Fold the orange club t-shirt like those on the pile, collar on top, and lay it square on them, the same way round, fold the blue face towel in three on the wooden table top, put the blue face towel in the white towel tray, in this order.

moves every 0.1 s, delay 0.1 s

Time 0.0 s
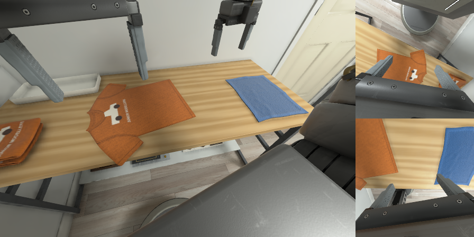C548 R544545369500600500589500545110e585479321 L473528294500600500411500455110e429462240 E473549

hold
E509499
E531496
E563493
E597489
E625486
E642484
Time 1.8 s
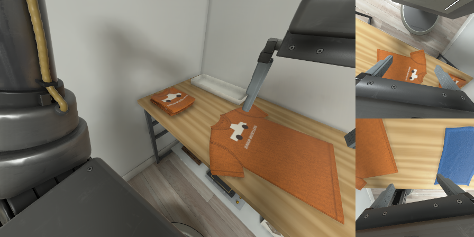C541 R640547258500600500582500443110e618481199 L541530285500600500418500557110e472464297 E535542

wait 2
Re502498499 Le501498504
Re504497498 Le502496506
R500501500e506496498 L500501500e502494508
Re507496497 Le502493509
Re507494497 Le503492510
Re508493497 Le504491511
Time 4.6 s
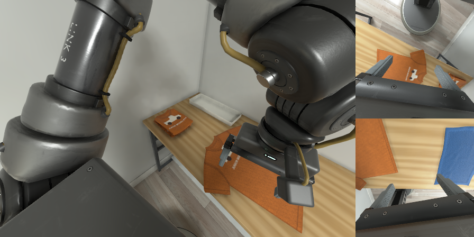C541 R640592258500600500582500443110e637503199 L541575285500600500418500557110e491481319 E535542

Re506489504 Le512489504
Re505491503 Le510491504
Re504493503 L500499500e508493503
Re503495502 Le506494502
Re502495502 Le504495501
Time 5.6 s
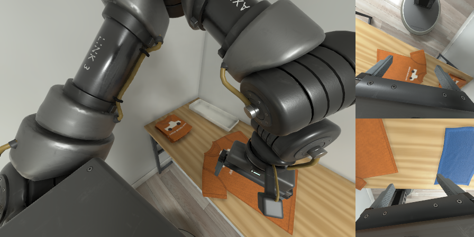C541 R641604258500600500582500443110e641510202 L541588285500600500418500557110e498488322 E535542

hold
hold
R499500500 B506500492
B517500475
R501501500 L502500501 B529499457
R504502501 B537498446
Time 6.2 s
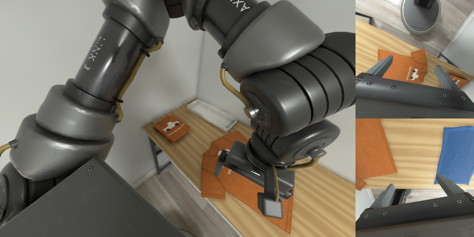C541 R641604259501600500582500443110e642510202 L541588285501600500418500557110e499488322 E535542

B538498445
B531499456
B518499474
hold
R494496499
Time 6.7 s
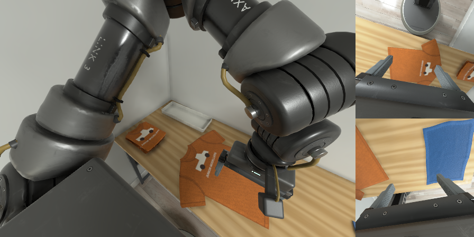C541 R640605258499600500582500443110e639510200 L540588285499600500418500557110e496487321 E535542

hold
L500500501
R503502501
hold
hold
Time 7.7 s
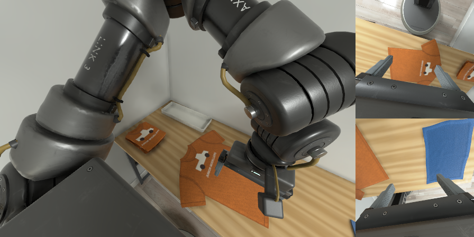C541 R640605258500600500582500443110e641510202 L541588285500600500418500557110e498488322 E535542

E468508
E436517
E409525
E398527
E410524
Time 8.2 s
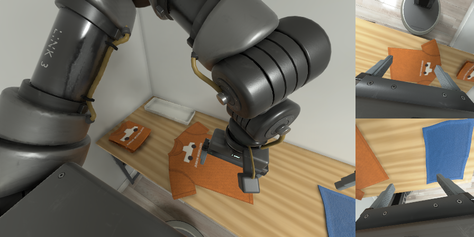C544 R632604287500600500592500461110e644509231 L529587292500600500408500539110e480487320 E523545

E440516
hold
hold
hold
hold
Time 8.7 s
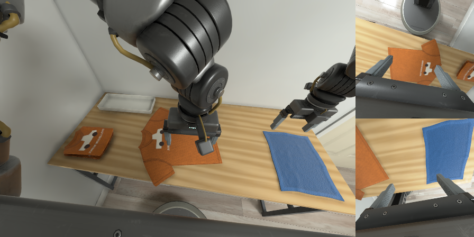C549 R609602326500600500600500491110e637507277 L509585299500600500400500509110e453485310 E505550

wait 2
R495500503500497500460 L494500505500497500460
R489500506500494500460e496503509 L487500511500494500460
R482500510500490500460e494506515 L479501518500490500460
R477501512500488500460e492508518 L474503522500488500460
R474502514500486500472e489509522 L471504525500486500462
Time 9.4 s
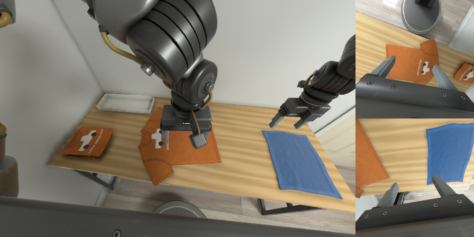C549 R604602329500600500600500499080e636508281 L504585303500600500400500501090e448486312 E505550

R474503515500485500500e488510523 L470506527500485500500
R475504516500484500500e487510523 L470507527500484500500
R475505516500484500500 L471509527500484500500
R475506516500484500500 L472510526500484500500
R476506516500484500500 L473511526501484500500
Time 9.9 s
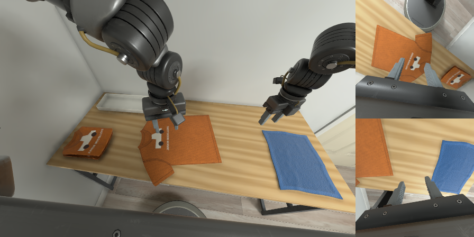C549 R592604336500600500597500525052e629512292 L490588316500600500403500475052e433489316 E505550

R477508516501484500500 L474513526501484501500
R478509515501484500500 L475514525500484501500
R478510515500484501500 L477516525500484500500
R479510516500484501500 L477517524500484500500
R480511516500484500500 L478518524500484500500e485513507
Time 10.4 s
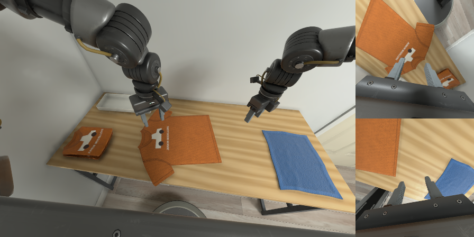C549 R580608344500600500586500551052e619514302 L477595329500600500414500449052e422496320 E505550

R480512516501484500500 L479519523501484500500
R481512515500485500500 L481520522501485500500
R482513515500485500500e483515516 L482521523501484500500
R483514516500484500500 L483522523500484500500
R483515516500484500500 L484522522500484500500
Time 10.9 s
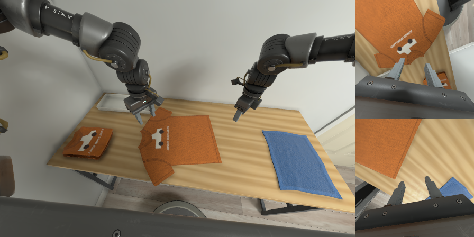C549 R571614352500600500569500572052e609518311 L467605341500600500431500428052e415505324 E505550

R484515516501484500500 L485523521500484500500
R485515516501484500500 L487523521501484500500e491528511
R486517516500484500500 L488524521501484500500e492530511
R486517516500484500500 L489525521500484500500
R486518516500484500500e482517511 L490526521500485500500
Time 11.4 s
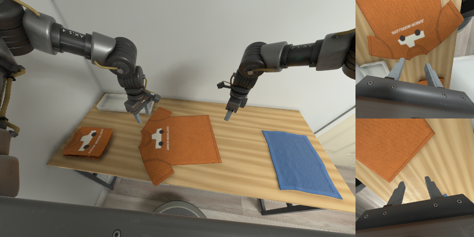C549 R563622360500600500547500589052e599524318 L460617352500600500454500411052e411517329 E505550

R488518516501485500500e485520510 L491526520500485500500
R489519515500485500500 L493525519501484501500
R489519516500484500500 L494526519501484501500
R489519516500484500500e480519509 L496526520501484500500
R490521516501485500500e483523508 L497528520500485499500e504528507
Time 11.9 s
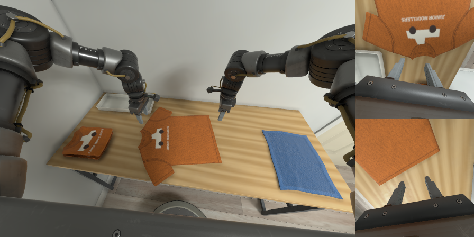C549 R556631368500600499521501598052e589533323 L455630362499600500479500402052e412528333 E505550

R491526516501488501500 L498530519500488500500e504534507
R492532516501490500500 L498534516500490500500
R493534515500492500500e478536506 L498534515501492500500
R494532512500493500500 L498532513501493500500
R497527509500495500500 L499525509501495500500
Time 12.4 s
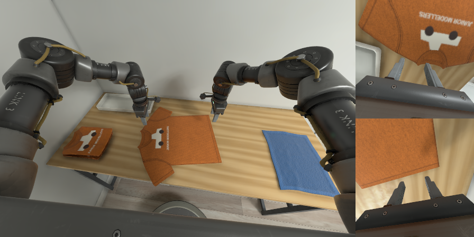C549 R552645376500600500500500600052e579546327 L454645370500600499500499400052e415543336 E505550

R498519506501496500500e490521501 L500517506500496500500
R498509503 L500508503
R500503501
hold
hold
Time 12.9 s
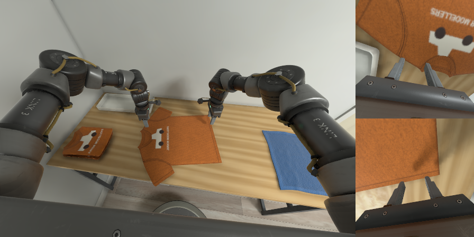C549 R551653378500600500494500600052e574556327 L454653373500600500505500400052e418550337 E505550

hold
R500502500 L500502500
R499504500 L500504500
R499507499 L500507499
R499509499 L500509499
R499511499 L499511499
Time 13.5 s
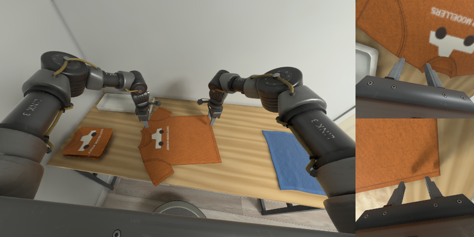C549 R551655378500600500494500600052e574557327 L454655373500600500505500400052e418551337 E505550

R498511500 L499512499
R498512500 L499512499
R499511500 L499511500
R500511499 L500510500
R499509499 L500509499
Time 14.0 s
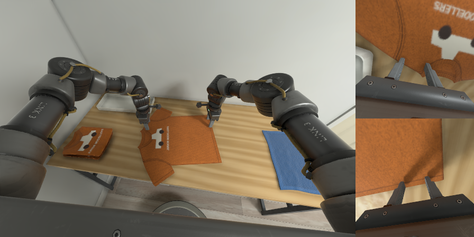C549 R550661378500600500495500600052e572561327 L453661373500600500505500400052e419555337 E505550

R499507499 L500507499
R499504500 L499505500
R499504500
hold
hold
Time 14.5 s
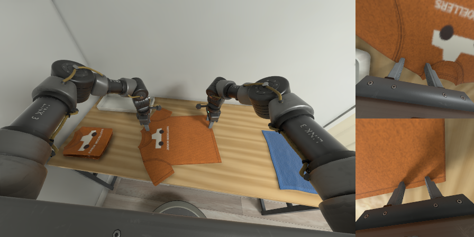C549 R550663379500600500495500600052e570564327 L453663374500600500505500400052e419557337 E505550

R499503500499500500497 L499503500500500500497
R499502500
hold
R499502500500500500497 L499502500500500501497
hold
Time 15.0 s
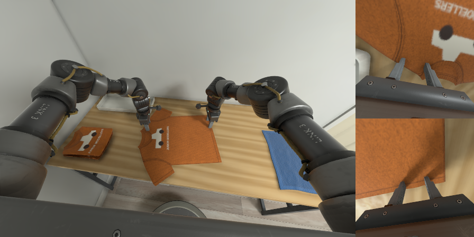C549 R550663378500600500495500600048e570564327 L453663373500600500505500400047e419557337 E505550

R500502500500500500497 L499503500500500500497
hold
R500502500500500500497 L499502500500500500497
hold
R500502500500500501497 L500503500500500501497
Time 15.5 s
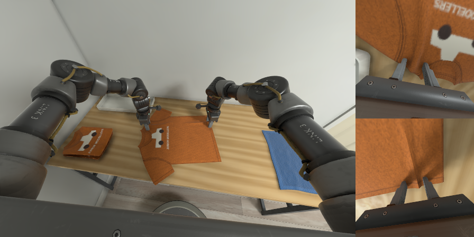C549 R550663378500600500495500600042e570564327 L453663373500600500505500400042e419557337 E505550

hold
R500502500499500500497 L500502500500500500497
hold
R500502500500500500497 L499503500500500500497
hold
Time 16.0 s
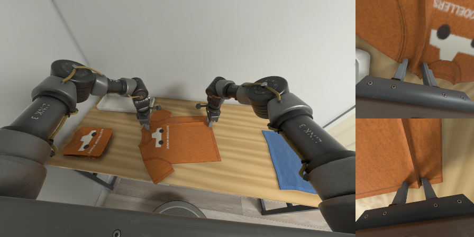C549 R550663378500600500495500600034e570564327 L454663373500600500505500400033e419557337 E505550

R500502499500500500497 L500502500500500500497
hold
R499502500500500500497 L499503501500500500497
hold
R500502500499500500497 L499502500500500500497
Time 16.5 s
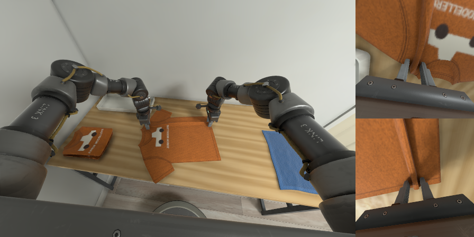C549 R550663378500600501495499600028e570564327 L454663373500600500505500400028e419557337 E505550

hold
R500502500500500500497 L499503500500500500497
hold
R500502500500500500497 L500502500500500501497
hold
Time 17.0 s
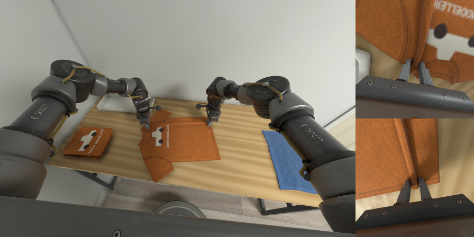C549 R550663378500600500495500600020e570564327 L453663373500600500505500400020e419557337 E505550

R500502500499500500497 L500503501500500500497
hold
R500503499500500500497 L499502500500500500497
hold
R500502500500500500497 L499503500500500500497
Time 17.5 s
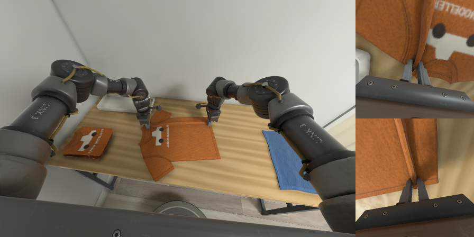C549 R550663378500600500495500600015e570564327 L453663373500600500505500400014e419557337 E505550

hold
R500502500499499500497 L500502500500500500497
hold
R500502500500500500497 L499503500500500500497
R500502499500501500495
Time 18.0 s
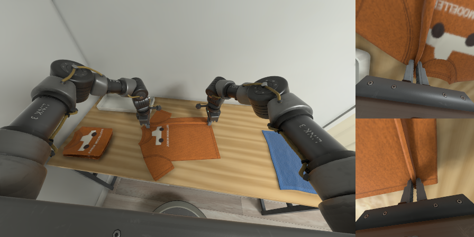C549 R550663378500600500494500600005e570564327 L454663373500600500505500400004e419557337 E505550

hold
hold
hold
L500503500499500500490
R500502500500500500490
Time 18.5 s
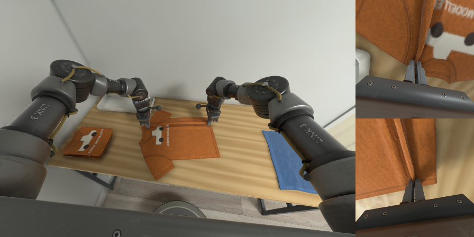C549 R550663378500600500495500600004e570564327 L453663373500600500505500400004e419557337 E505550

L499503500500500501500
hold
hold
R500497499 L499497500
R500490498 L499491500
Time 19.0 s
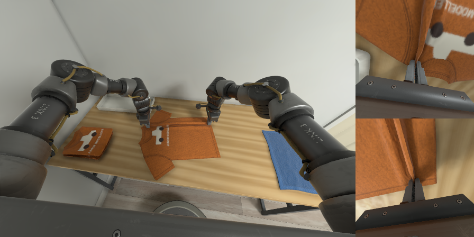C549 R549663378500600500495500600004e570564327 L453663373500600500505500400004e419557337 E505550

R501482498 L500482501
R501475498 L500475500500501500500
R501470498500501500500 L500470500
R501468498 L500468500500501500500
R501468500502501500500 L500468503502501500500
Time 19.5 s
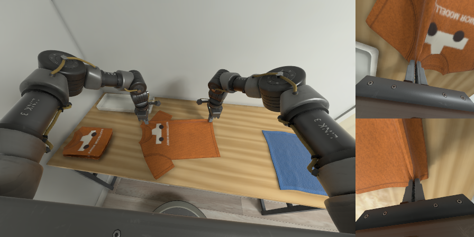C549 R550652377500600500495500600004e575556327 L453652373500600500504500400004e417550337 E505550

R501469501504501500500 L500469504504501500500
R502469503505502501500e517473497 L501469505505501500500
R503469503505502500500e516474496 L503469507506502500500
R504469505506502500500e515475495 L503469509506502500500
R503470505506501500500e513479495 L503470510506501500500
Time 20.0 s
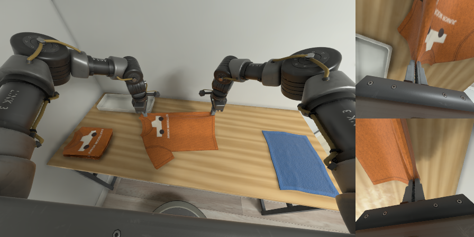C549 R551637378500600508498492600004e582544326 L454637376500600508502508400004e413539335 E505550

R504469506506501500500 L504469512506501500500
R504469506506501500500 L505469512506502500500
R505469507506502500500 L505469512506502501500
R505469507506502500500 L505469512506501501500
R505470507506502500500 L505470513507501500500
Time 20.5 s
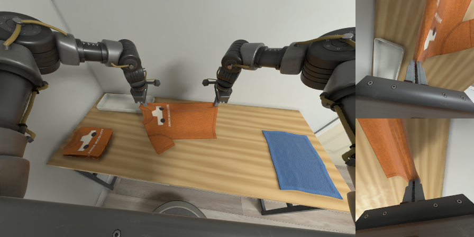C549 R553621382500598518500482598004e588533323 L456621382500598518500518402004e413529333 E505550

R505470507506501500500 L505470513507502500500
R504470507507501500500 L504470513507502500500
R504469507508501499500 L504469513508501500500e502480494
R505470508509502499500 L504470513508501499500
R505470508509502500500 L505470513509502499500
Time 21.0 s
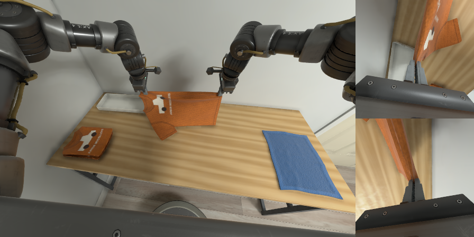C549 R555606385501595530502470595004e593525320 L458606388501595530498530405004e413521331 E505550

R505470509509502500500 L505470514509502500500
R505470509508501499500 L505470514509501500500
R505470509508501499500e503482492 L505470515509501500500
R505471510509502499500 L505471515509501499500
R505470511509502500500 L505470515509502499500
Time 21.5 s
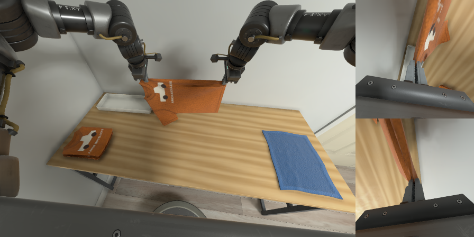C549 R557591390502590543504456590004e596517316 L461591395502590544495544410004e413513328 E505550

R505471510509501500500 L505471515508502500500
R505473510508501500500 L505473514508501500500
R504477509507501499500 L505477512507501500500
R503482507505501499500 L504482510506501500500
R501488504504501500500 L502487507504501500500
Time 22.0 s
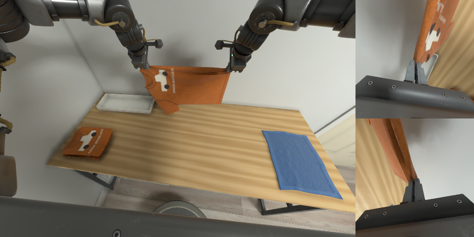C549 R560578395504583555506445583004e598511313 L463578402504583555493555417004e414508326 E505550

R501493502 L501493504
R501497501
hold
hold
hold
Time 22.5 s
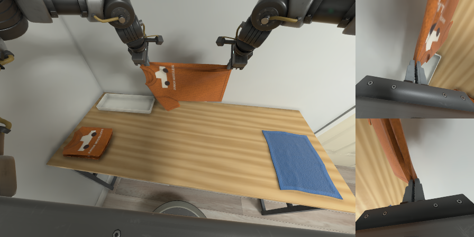C549 R560576395504582557507443582004e599510312 L464576403504582557493557418004e415507325 E505550

hold
hold
hold
hold
hold
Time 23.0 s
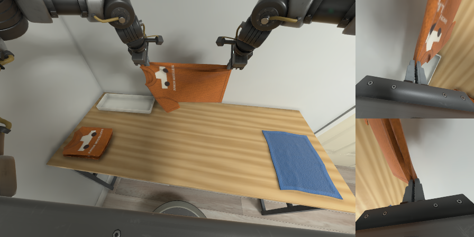C549 R560576395504582557507443582004e599510312 L464576403504582557493557418004e415507325 E505550

hold
hold
hold
hold
hold
hold
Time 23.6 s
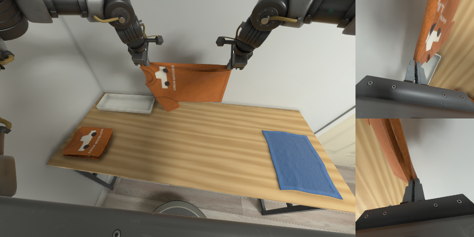C549 R560576395504582557507443582004e599510312 L464576403504582557493557418004e415507325 E505550

hold
hold
R500504497 L500504497
R500508494 L499508494
R499513490499500500500 L499513490499500500500
R499516487 L499516487
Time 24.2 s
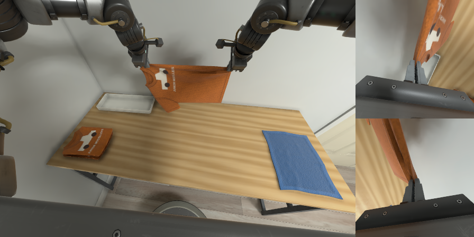C549 R560578394504582557507443582004e599511312 L464578402504582557493557418004e414508325 E505550

R499519485498500500500e506504499 L499519485498500500500
R499521483 L498520483
R498520483498500500500 L498520482498500500500
R498520482 L498520482
R499519482498500500500 L499520482498500500500
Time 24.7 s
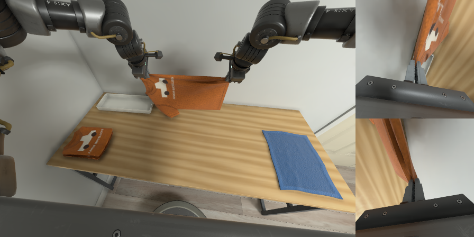C549 R559587386504584555507445583004e603514312 L463587394504584555493555417004e411511326 E505550

R499520481 L498520482e496504501
R499520481498500500500 L498519481499500500500
R498520481 L498519481498500500500
R498519481499500500500 L499520481
R498519481498500500500 L498520481498500501500
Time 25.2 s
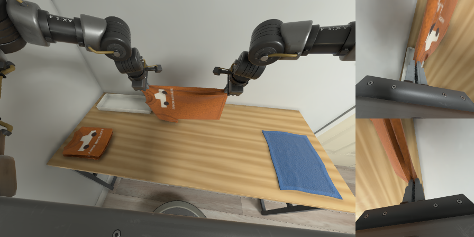C549 R558598377504585553507447585004e606518312 L462597385504585552493553415004e408514326 E505550

R499519481 L498519481
R499519481498500500500 L498519481498500500500
R499519481e502506501 L498519480
R499519481498500500500e500506502 L498519480498500500500
R498519481e501507502 L498519480
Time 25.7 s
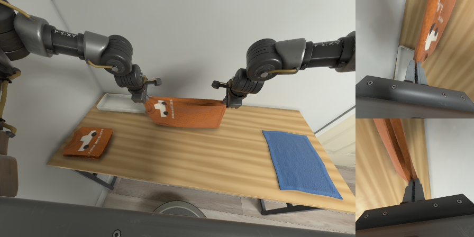C549 R558607368504586550507450586004e607522313 L461607375504586550493550414004e406518327 E505550

R498519481498500500500e500509503 L499519481
R499519481e500509503 L499519481498500500500
R499519480498500500500 L499519481
R498519481 L498519482498500500500
R498519481499500500500 L498520481
